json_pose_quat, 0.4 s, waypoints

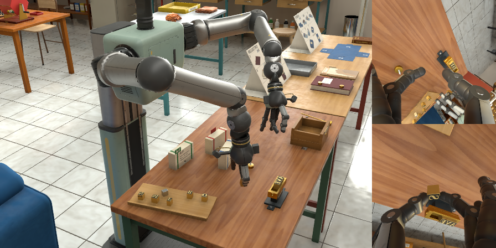R 545 -141 914, 6 10 -99, -59 80 4, 16, tips 0 -18 144, 23 79 145, 0 16 146, -23 79 145. L 558 154 976, 33 -41 -85, 70 -50 52, 28, tips 0 23 145, 23 -101 131, 0 -22 147, -23 -101 131. Base. Camera 1003 -1197 1714, -49 75 -46, 85 53 -3
{"right": {"position": [0.545, -0.141, 0.914], "rotation": [0.046, -0.311, 0.949, 0.037], "gripper": 0.016, "thumb": [0.000, -0.018, 0.144], "index": [0.023, 0.079, 0.145], "middle": [0.000, 0.016, 0.146], "ring": [-0.023, 0.079, 0.145]}, "left": {"position": [0.558, 0.154, 0.976], "rotation": [0.268, 0.864, 0.422, 0.062], "gripper": 0.028, "thumb": [0.000, 0.023, 0.145], "index": [0.023, -0.101, 0.131], "middle": [0.000, -0.022, 0.147], "ring": [-0.023, -0.101, 0.131]}, "base": [0.000, 0.000, 0.000]}

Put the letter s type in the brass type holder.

{"right": {"position": [0.601, -0.098, 0.923], "rotation": [0.076, -0.580, 0.805, 0.096], "gripper": 0.001, "thumb": [0.000, -0.009, 0.141], "index": [0.023, 0.078, 0.146], "middle": [0.000, 0.002, 0.141], "ring": [-0.023, 0.078, 0.145]}, "left": {"position": [0.558, 0.153, 0.976], "index": [0.023, -0.103, 0.128], "middle": [0.000, -0.023, 0.147], "ring": [-0.023, -0.103, 0.128]}}
